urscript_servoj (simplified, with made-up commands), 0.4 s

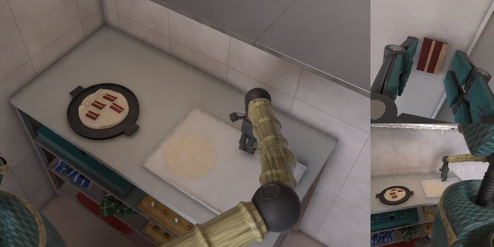R joints 109 36 55 79 -69 -71 -56, 885 -267 46, -1 0 -100, 100 2 -1, 47. Torso joints 552. Camera -16 -600 1340, 51 35 -78, 55 -83 -1
servoj([1.8987, 0.6268, 0.9679, 1.3804, -1.2101, -1.2446, -0.9751])
rq_move(147)
set_torso([0.552])

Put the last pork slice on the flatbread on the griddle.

servoj([1.8902, 0.6254, 0.9624, 1.3802, -1.2120, -1.2323, -0.9836])
